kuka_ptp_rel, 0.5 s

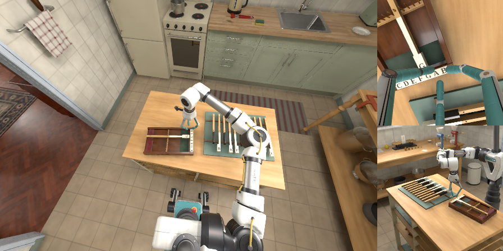R joints 107 14 -87 71 -83 98 -77, 604 44 105, -3 0 -100, 70 -72 -2, 26, tips 0 -20 199, 17 10 199, -17 10 200. Torso joints 226. Base. Camera 185 3 909, 47 5 -88, 10 -99 0

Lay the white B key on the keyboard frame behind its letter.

PTP_REL {A1 0.33, A2 11.66, A3 -0.81, A4 1.49, A5 -1.61, A6 -0.33, A7 18.18}
GRIP(26.7)
